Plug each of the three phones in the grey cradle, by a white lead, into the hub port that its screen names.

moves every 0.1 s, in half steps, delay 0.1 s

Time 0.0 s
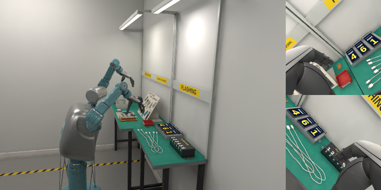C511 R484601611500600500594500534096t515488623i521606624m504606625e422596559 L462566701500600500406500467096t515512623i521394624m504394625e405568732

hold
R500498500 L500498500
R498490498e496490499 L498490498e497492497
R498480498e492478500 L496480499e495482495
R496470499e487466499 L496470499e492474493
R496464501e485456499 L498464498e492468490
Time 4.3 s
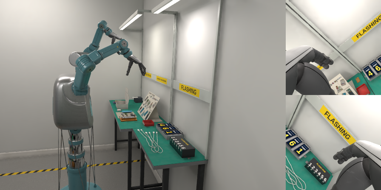C511 R484530610500600500594500534096t515488623i521606624m504606625e410513562 L444484694511599504406512467096t515512623i521394624m504394625e381497708

L507502494502500500500 B515475496
Le498502500 B518469495
L502500498 B521463495
B524458494
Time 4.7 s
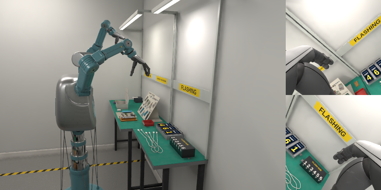C511 R492530601500600500595500533096t515488623i521606624m504606625e418514553 L453484686511599504406512468096t515512623i521394624m504394625e390497700

B527453493
B530448493
B532445493
L502500500 B533442492
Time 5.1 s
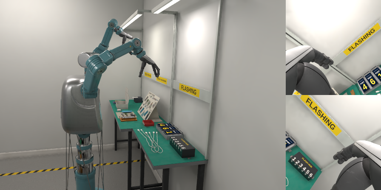C511 R511530580500600500595500531096t515488623i521606624m504606625e438514532 L474484665512599504405513470096t515512623i521394624m504394625e413498678

B534440491
B534439491
B535439492
B535440492
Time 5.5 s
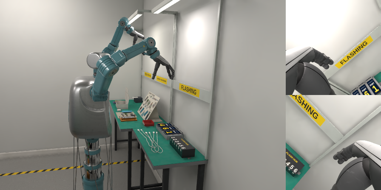C511 R532530556500600500596500528096t515488623i521606624m504606625e457514510 L497484642512599504405512473096t515512623i521394624m504394625e437498657

B534441492
B533443492
B531445492
B529449493
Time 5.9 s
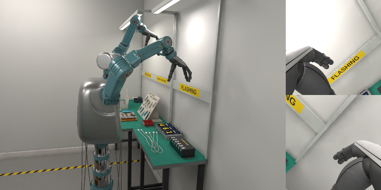C511 R549530535500600500597500526096t515488623i521606624m504606625e471514493 L516484622512599504404512475096t515512623i521394624m504394625e453498641

B526453493
B524459494
B521464495
B517470496
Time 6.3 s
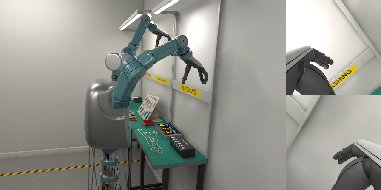C511 R566530513500600500597500524096t515488623i521606624m504606625e488514472 L535484601512599503404512477096t515512623i521394624m504394625e474498620

B513477497
B510484498
B506490498
hold
